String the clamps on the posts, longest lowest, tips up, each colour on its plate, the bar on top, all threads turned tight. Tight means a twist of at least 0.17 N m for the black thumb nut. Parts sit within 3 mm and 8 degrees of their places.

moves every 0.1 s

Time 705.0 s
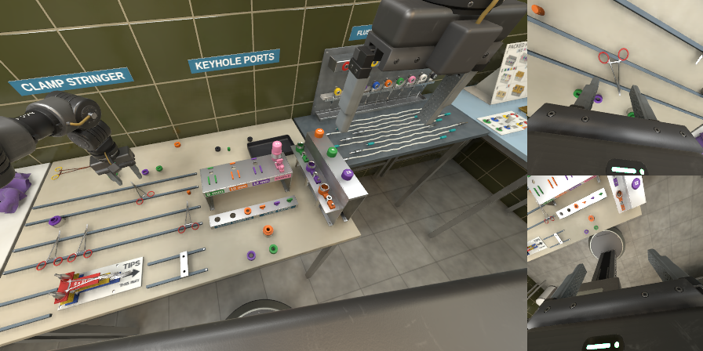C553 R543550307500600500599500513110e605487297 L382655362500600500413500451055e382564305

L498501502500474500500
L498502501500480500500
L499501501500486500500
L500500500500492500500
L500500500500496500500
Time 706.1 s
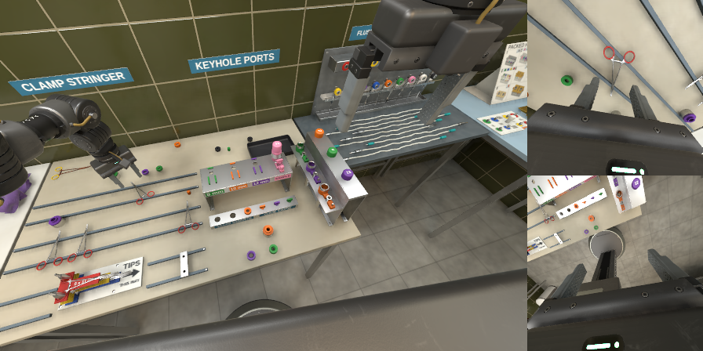C553 R543550307500600500599500513110e605487297 L381657363500600500431500428055e384569306

L498535500500497500500
L499536500
L499531500
L500522500
L500513500
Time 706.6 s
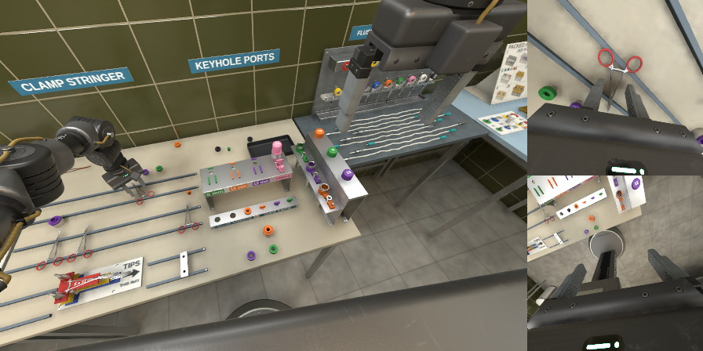C553 R543550307500600500599500513110e606487297 L381674363500600500433500426037e393579308

hold
hold
hold
L500500500500499500478
hold
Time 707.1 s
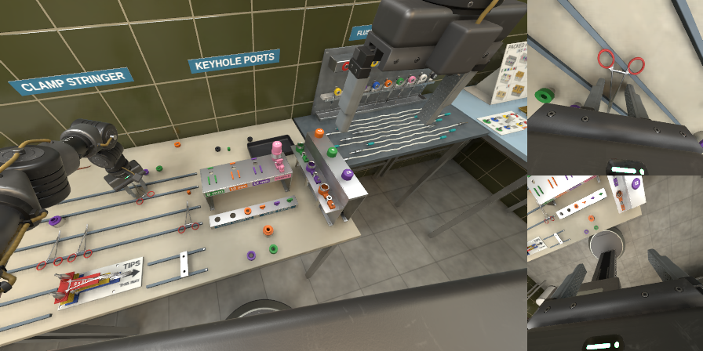C553 R543550307500600500599500513110e606487297 L381675363500600500434500425032e394581309

hold
hold
hold
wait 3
L500493500
L500484500
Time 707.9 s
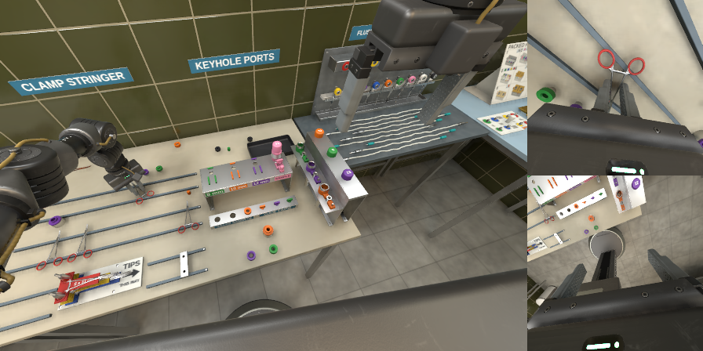C553 R543550307500600500599500513110e605487297 L381674363500600500434500425018e393580309

L499468499500501500500e478475492
L499456496500503500500e472467491
L499449487500509500500e463463482
L499453476500517500500e459463476
L497468465500525500500e458468470
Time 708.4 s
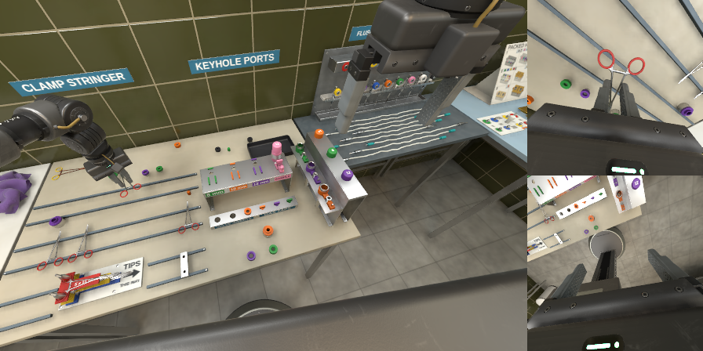C553 R543551307500600500599500513110e605488297 L380653357499600501422500438018e377565301

L497486458499530500500
L496498454499533499500
L496501455499533499500
L496502454499534500500
L497501455500534500500
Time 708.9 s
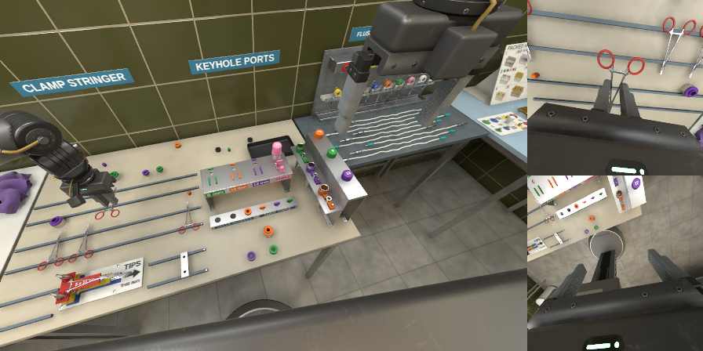C553 R543551307500600500599500513110e606488298 L378652334500600500400500491018e360559284

L497501455500534500500
L497501455499534500500
L497502455499533500500
L497502456499533499500e484495466
L496501455500533500500
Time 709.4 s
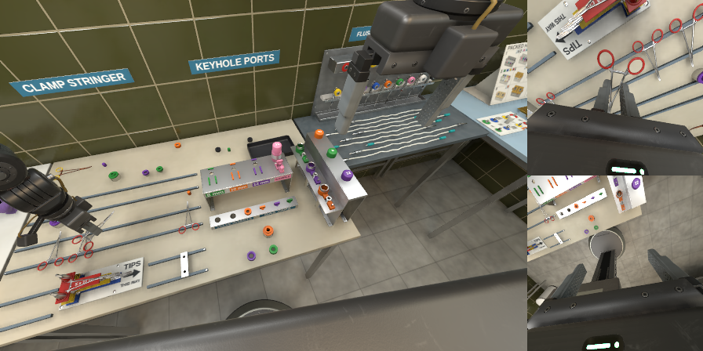C553 R543551307500600500599500513110e606488298 L377652313500600500410500544018e349558265

L497501455500533500500
L497501456500533500500
L497501457499532500500
L497501461499529500500
L497501466499525500500
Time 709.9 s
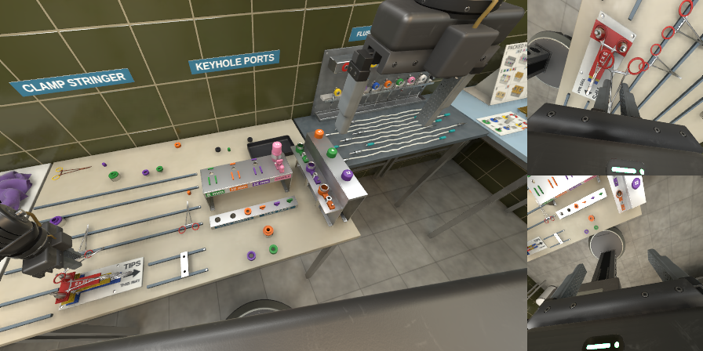C553 R543550307500600500599500513110e606488298 L375652291500600500449500586018e343558246

L498501473500520500500
L498501479500516500500
L499501485500511500500
L500500491499507500500
L500500496
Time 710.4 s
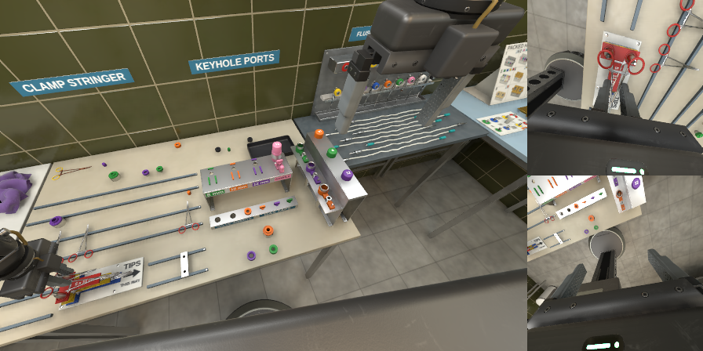C553 R543550307500600500599500513110e606488298 L374653281500600500473500596018e342559237

L500500499500501500500
hold
hold
hold
L499506500500501500500
L499514500
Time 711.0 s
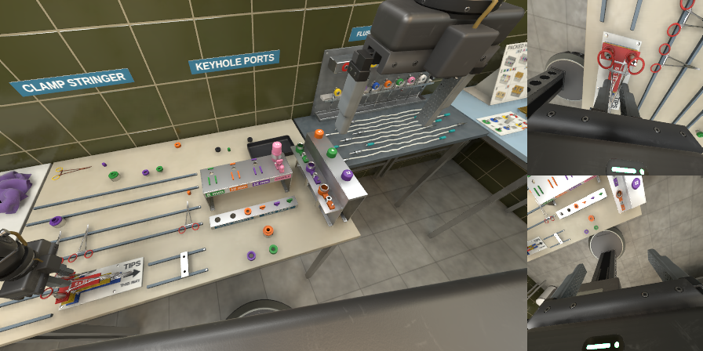C553 R543550307500600500599500513110e606488298 L374654281500600500474500597018e342559236

L499522500
L500526500
L500522500
L500514500
hold
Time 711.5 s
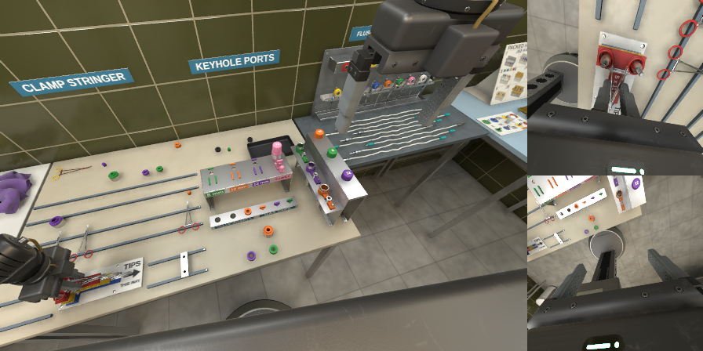C553 R543550307500600500599500513110e606488297 L374664281500600500474500597018e343562240

L500501500500500500513
L500500500
hold
hold
hold
hold
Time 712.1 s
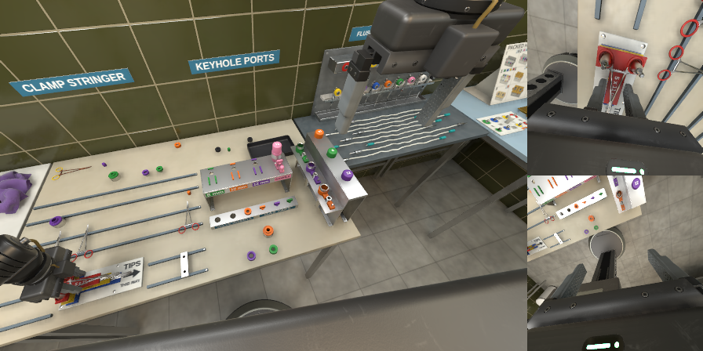C553 R543550307500600500599500513110e606488297 L374665281500600500474500597031e343562240

L501492500500500500503
L500483501500499500511
L498471504500495500500
L495465508500488500503
L490473515500478500500
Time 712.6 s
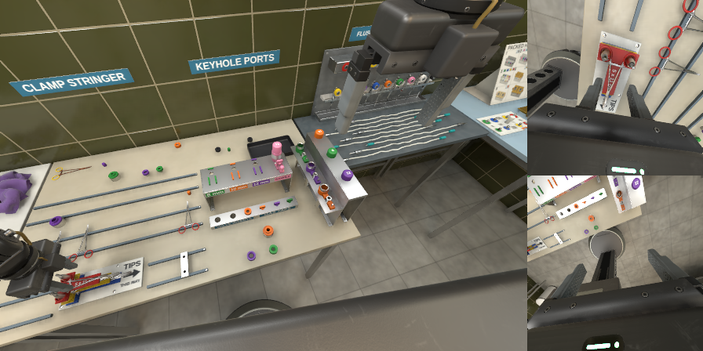C553 R543550307500600500599500513110e606488297 L373656282500600500470500595045e342559237

L486486521500470500500e500493510
L482496525500465500500e501496516
L481500527500462500505e501496518
L481502527500460500500
L482501527500461500500
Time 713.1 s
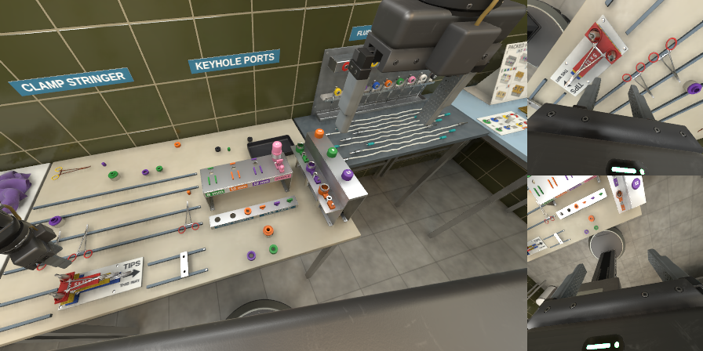C553 R543550307500600500599500513110e606487297 L364651295500600500418500557050e343557244

L482502527500461500500
L482501527500461500503
L483502525500464501500
L485501522500469501500
L488501517500475500500
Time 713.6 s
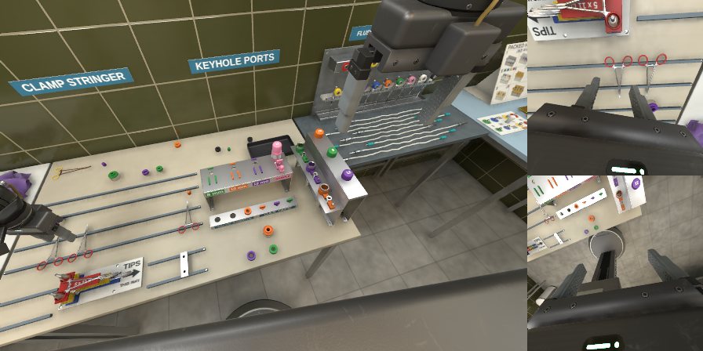C553 R543550307500600500599500513110e606487297 L355652308500600500400500496053e345558254

L491500513500480500500
L494500509500486500500
L496500505500492500500
L498500502500496500500
L500500501
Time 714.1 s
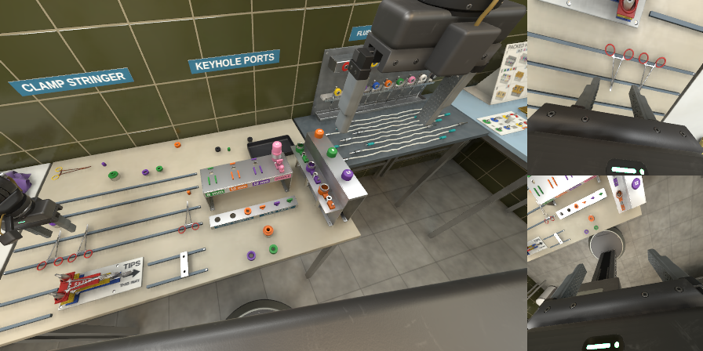C553 R543550307500600500599500513110e606487297 L352652312500600500404500473053e346558257

hold
hold
hold
L500508499500501501496
L500517499500501501484
L501532499e503511507
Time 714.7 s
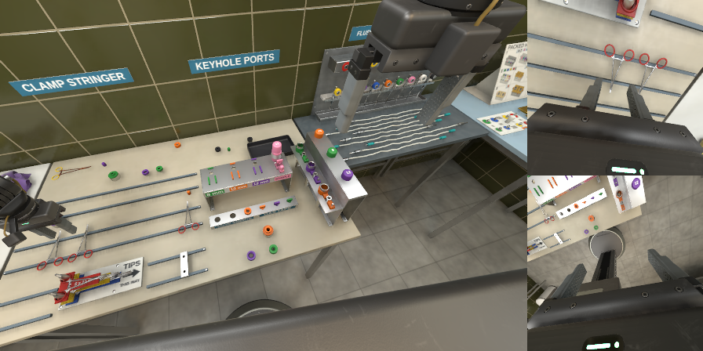C553 R543550307500600500599500513110e605487297 L352655312500600500404500474038e347560258

L500542499e505515510
L500542499e505518509
L500536499501500500500e505515509
L500526499e503513505
L500515500e502508503
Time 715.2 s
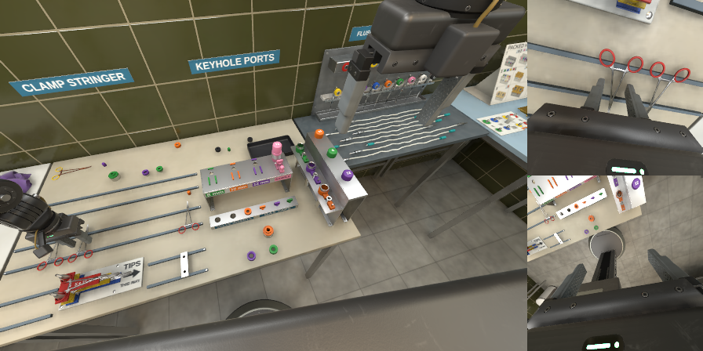C553 R543550307500600500599500513110e606488297 L353673312500600500403500474037e349568263

L501507500e501504501
hold
hold
hold
L500499500500500500477
hold
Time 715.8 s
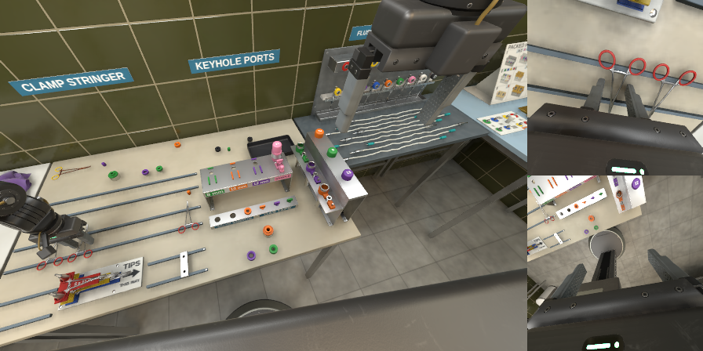C553 R543550307500600500599500513110e606487297 L353676312500600500403500474037e349568264

hold
hold
L500500500
hold
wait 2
L500493500
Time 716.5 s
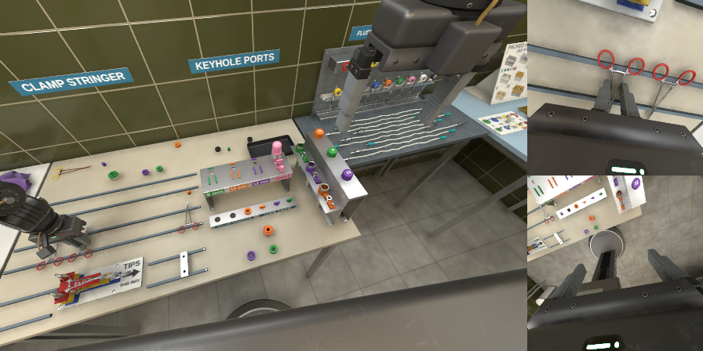C553 R543550307500600500599500513110e606487297 L353675312500600500403500474018e349568264

L500483500
L500467500
L501455499500501500500
L504450495500506500500
L506454491499513500500
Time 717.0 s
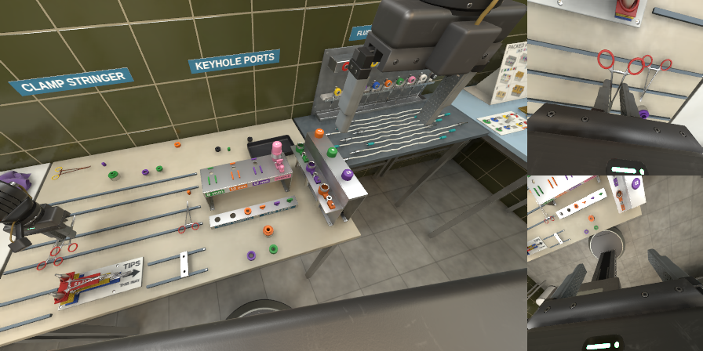C553 R543550307500600500599500513110e606487297 L353656311499600501402500479018e346560258

L510470484499522500500
L514487480499530500500e495491484
L517498476499535500500
L518501474500538499500
L519503472500539499500
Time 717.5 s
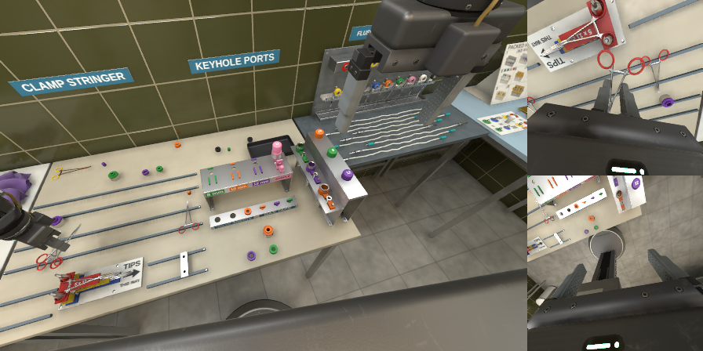C553 R543550307500600500599500513110e606487297 L361651299500600501407500536018e344557248

L519503472500539500500
L519502473500539500500
L518502474499538500500
L517502476499535500500
L515502479500531500500
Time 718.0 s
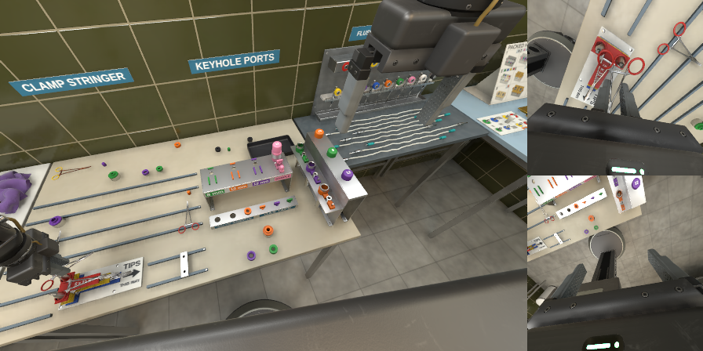C553 R543550307500600500599500513110e606487297 L369652287500600500444500583018e342558239

L512501484500525500500
L509500487500520500500
L506500491499513499500
L504501494499508499500
hold
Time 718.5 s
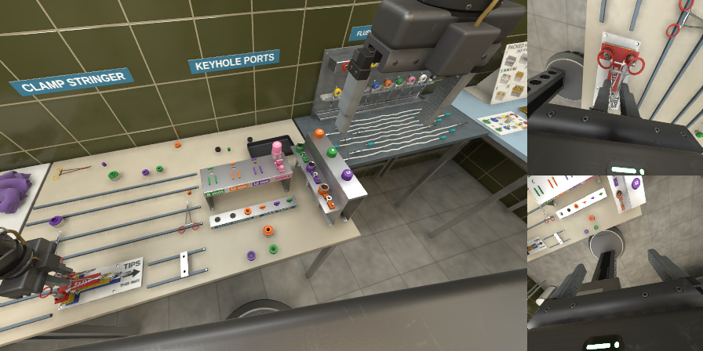C553 R543550307500600500599500513110e606487297 L373652281501600500473500596018e342559236

L501500499
hold
hold
L500506500501500501500
L499513500
L499521500e501502509
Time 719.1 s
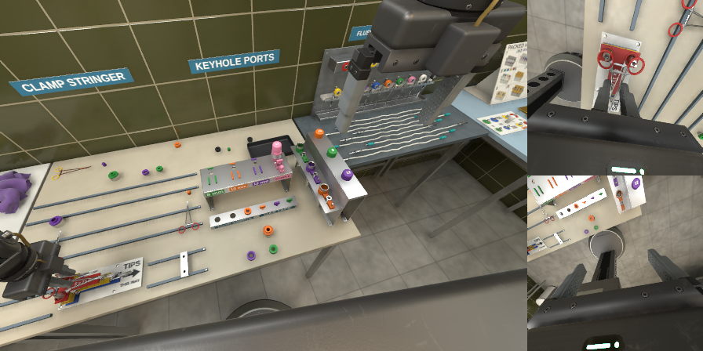C553 R543550307500600500599500513110e606487297 L373656281500600500474500597018e342559237

L500524500
L500520500
L500513499
L500506500
L500502500500500500513
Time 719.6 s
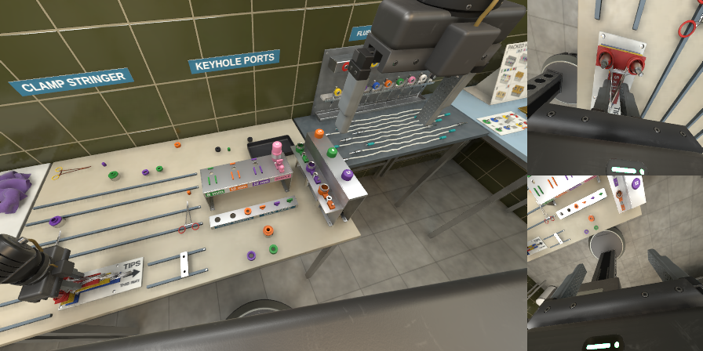C553 R543550307500600500599500513110e606487297 L373664281500600500474500597018e342561240

hold
hold
hold
hold
hold
L501493500500500500503
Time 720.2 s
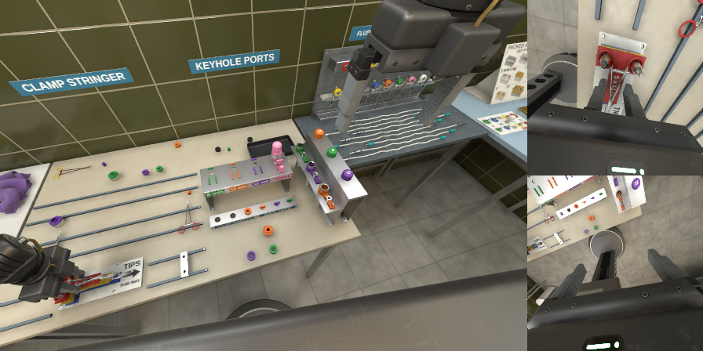C553 R543550307500600500599500513110e606487297 L373664281500600500474500597031e342561240

L500485501500500500511
L496474503500496500500
L491468505500490500503
L484475509500482500500
L477488514500475500500
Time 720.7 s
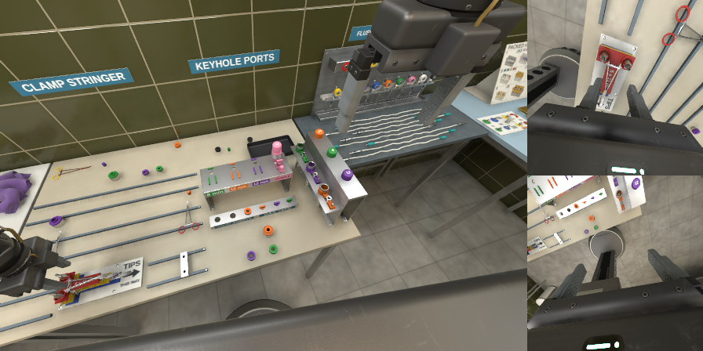C553 R543550307500600500599500513110e605487297 L370652283500600501461499592045e342558236

L472498517500470500500
L469502519500467500504
L468504519500466500500
L468504519500466500500
L469504519500466500500
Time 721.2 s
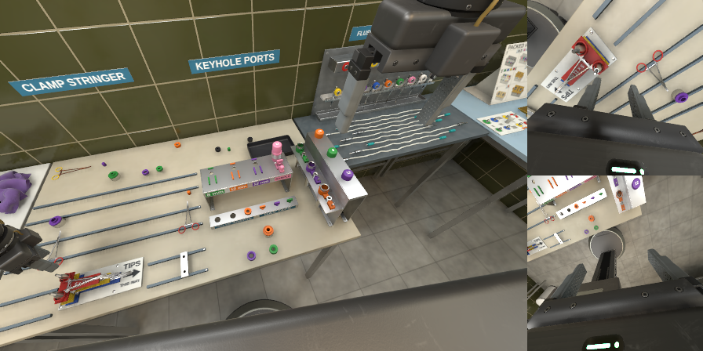C553 R543550307500600500599500513110e606487297 L356652291500600500421500561049e342558239

L469504519500465500503e501498517
L469504519500466501500
L469504519500468501500
L473504517500471500500
L478503514500475500503
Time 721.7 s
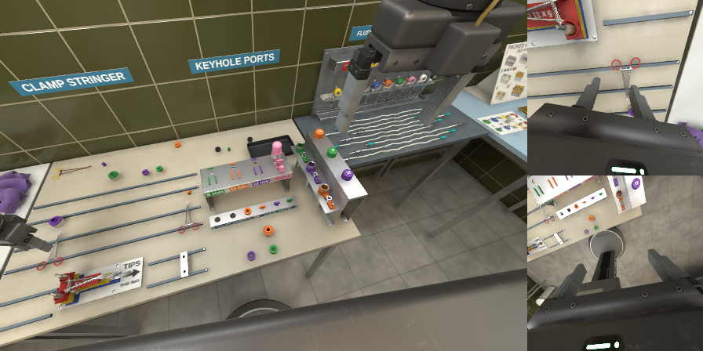C553 R543550307500600500599500513110e606487297 L339655302500600500400500500052e344558248

L482502511500480501500
L486502508500484501500
L490501505500489500500
L494500504500494500500
L497500502500497501500
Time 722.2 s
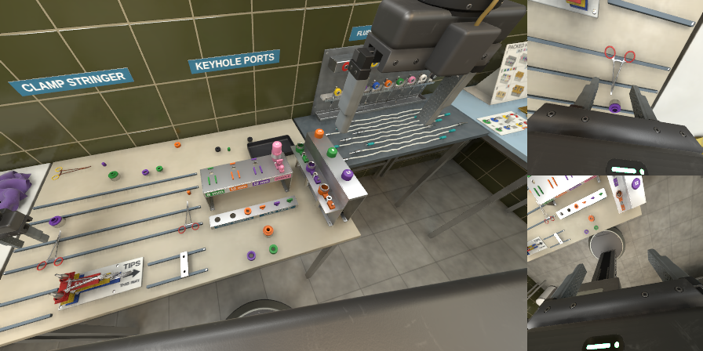C553 R543550307500600500599500513110e606487297 L332656306500600500403500475055e345559253

hold
hold
L500506499500500500493
L500514499500500500482
L499527500
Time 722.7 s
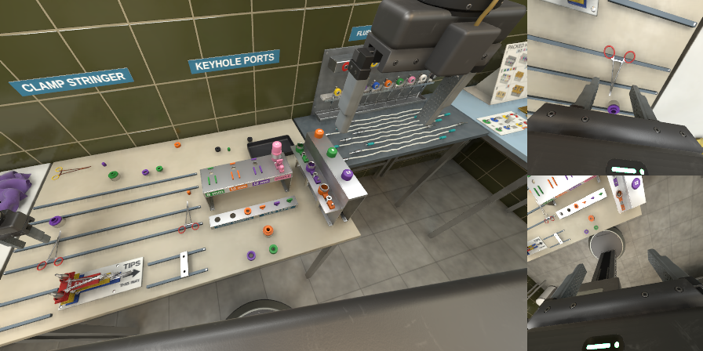C553 R543550307500600500599500513110e605487297 L332657306500600499404499473055e345561254

L499536501501500500500
L499536500
L500530500
L500521500
L500513500e503503506
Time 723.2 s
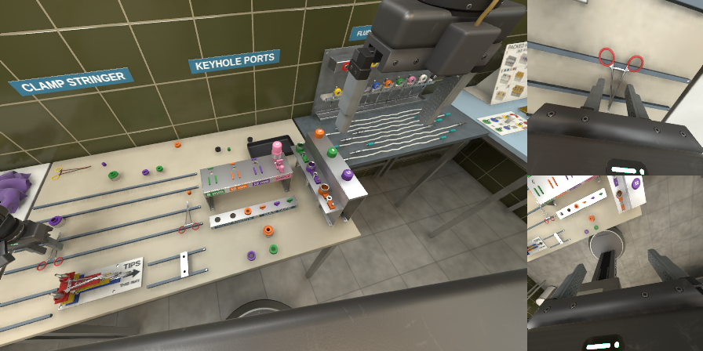C553 R543550307500600500599500513110e606487297 L332674306500600500404500473037e348569259

L500505500e501500504
hold
hold
L500500500
L500500500500499500478
hold
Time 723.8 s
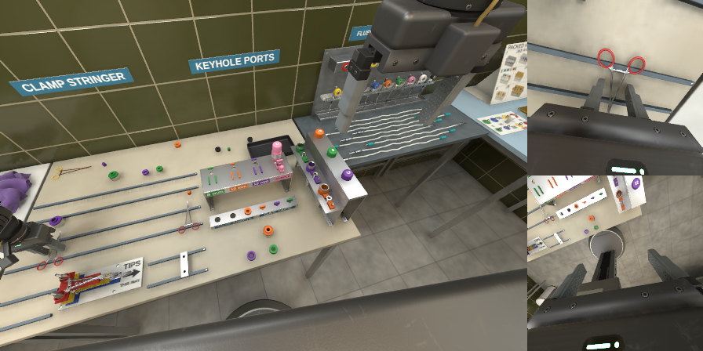C553 R543550307500600500599500513110e606487297 L332676307500600500404500473037e348569260

hold
hold
hold
hold
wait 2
L500492500
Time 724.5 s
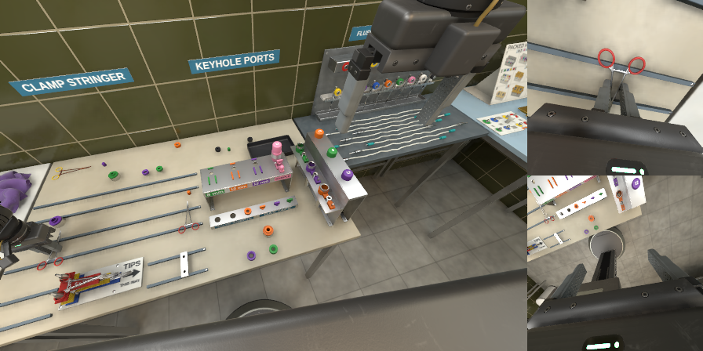C553 R543550307500600500599500513110e606487297 L332676306500600500404500473018e348569260

L500482500
L501466500500501500500
L503454499500503500500
L509448495500509500500
L517454489500517500500
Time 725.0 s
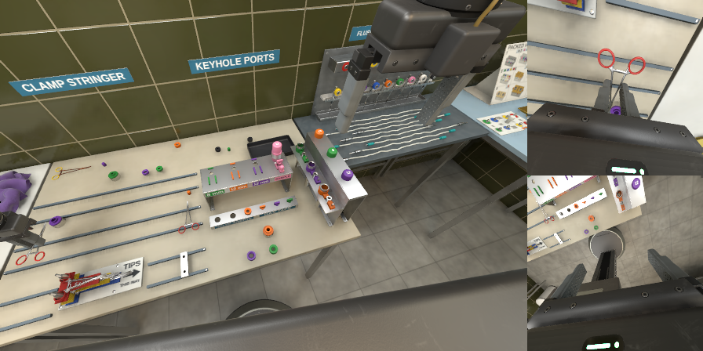C553 R543550307500600500599500513110e606487297 L333658306499600501402500478018e345560252

L525471485499526500500
L530489481499533500500
L534499480499536499500
L535502480499537499500
Re499500500 L535502479500537499500e498498486
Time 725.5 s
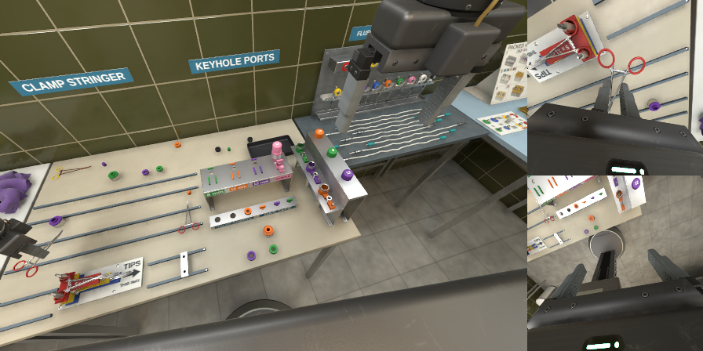C553 R543550307500600500599500513110e606487297 L350651295500600500408500540018e343558241

L535502479500537500500
L536502479500536500500
L535502480500536500500
L531502482500533499500
L527502484499529499500
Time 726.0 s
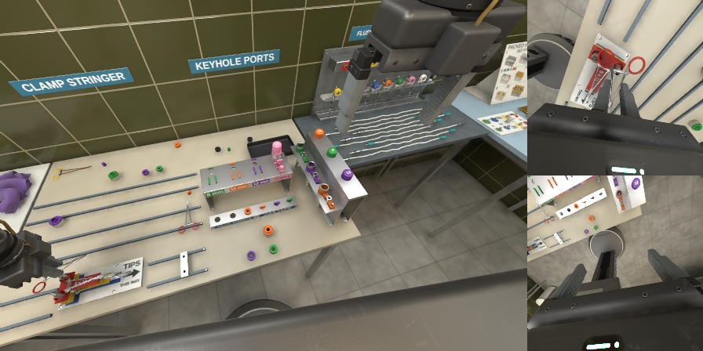C553 R543550307500600500599500513110e606487297 L367652285500600501449499586018e342558236

L522501487499523500500
L518500490500519500500
L512500493500513500500
L507500495500508499500
L504500498
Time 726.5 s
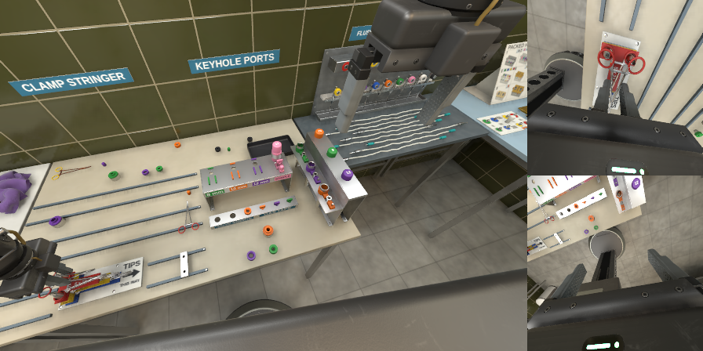C553 R543550307500600500599500513110e605487297 L374652281500600500473500596018e342558236

hold
L500500500
hold
hold
L500506500
L500513499500501501500
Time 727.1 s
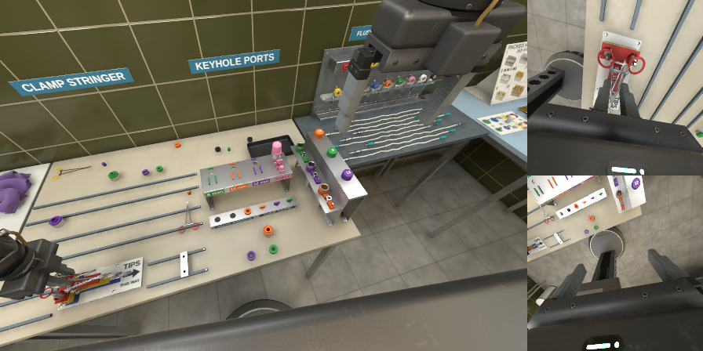C553 R543550307500600500599500513110e606487297 L374653281501600500473500596018e342559236

L500519500
L500522500
L500519500
L500512500
L500505500e500499503
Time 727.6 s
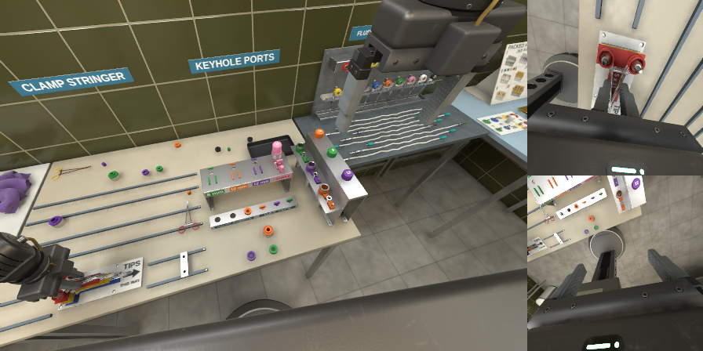C553 R543550307500600500599500513110e606487297 L374663281500600500474500597018e342561240

L500501499500500500513e500497502
hold
L500500500
hold
hold
hold
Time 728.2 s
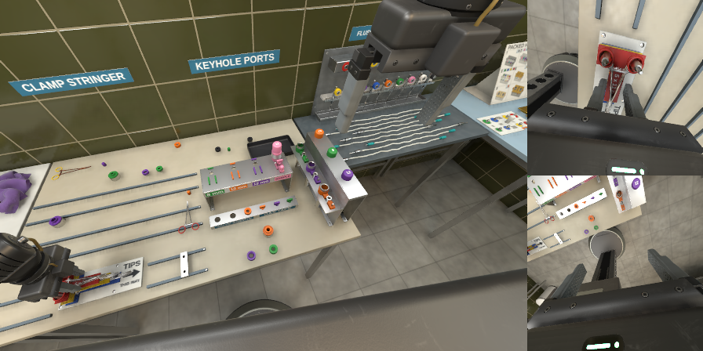C553 R543550307500600500599500513110e606487297 L374663281500600500474500597031e342561240

L501493500500500500503
L502484501500499500512
L507474506500495500500
L513469512500491500500
L522477520500484500500
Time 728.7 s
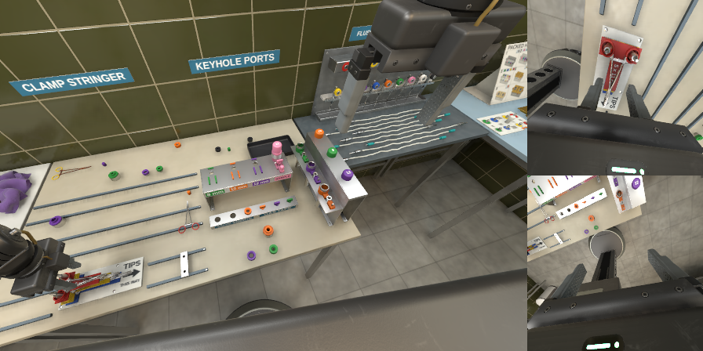C553 R543550307500600500599500513110e606487298 L376655282500600500470500595043e343558241

L530489527499478500504
L535499533499475500500
L538503536500473500500e518498560
L539504535500472500500
L539503535500471500503
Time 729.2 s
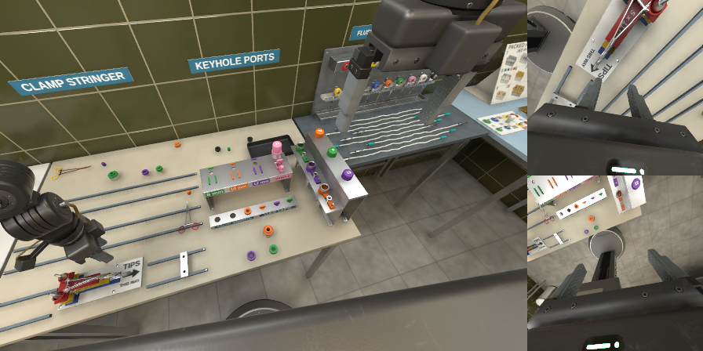C553 R543550307500600500599500513110e606487297 L394652299499600500431500572047e350557267

L539503535500471499500
L539504535501472499500
L539504535501472500500
L539503535500472500503
L539503535500472500500e537503540
